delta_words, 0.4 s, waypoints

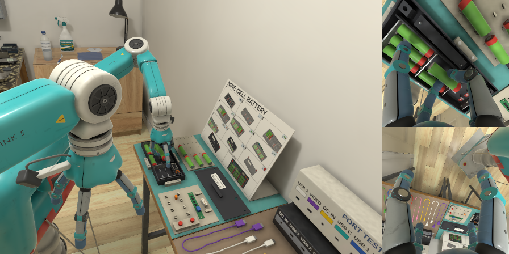R -119 370 314, 0 100 0, 6 0 100, 126, tips 0 -73 123, 72 0 123, 0 72 123, -72 0 123. L -42 652 828, 8 100 4, 92 -9 39, 13, tips 0 13 123, 76 0 122, 0 -14 123, -75 0 121. Base. Camera 699, 6 53 85, 99 -11 0

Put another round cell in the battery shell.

R right 0 L down 7 tipaway 0 close 13t500493496i500500500m500511494r500500500 B500500500
